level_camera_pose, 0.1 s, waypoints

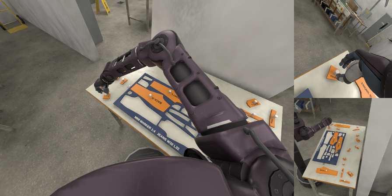R -249 499 355, 0 100 0, -96 0 27, 23, tips 13 22 104, 20 57 105, 5 57 105, -8 34 55, -18 33 50. Base. Camera 1345, 0 85 53, 100 0 0
R438625339500600500404500527023t500500500i500500500m500500500r500500500l500500500 B500500500

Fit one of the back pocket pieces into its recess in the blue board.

Rm500500501r500500499
